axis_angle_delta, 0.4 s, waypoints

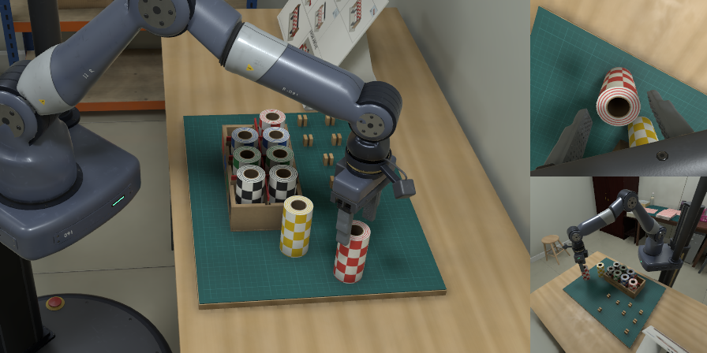R 606 211 988, 1 0 -100, -2 -100 0, 66. Base. Camera 1031 -662 1861, -44 63 -63, 79 61 6

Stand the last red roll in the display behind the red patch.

position: 0.0 0.0 -2.5
base: 0.0 0.0 0.0
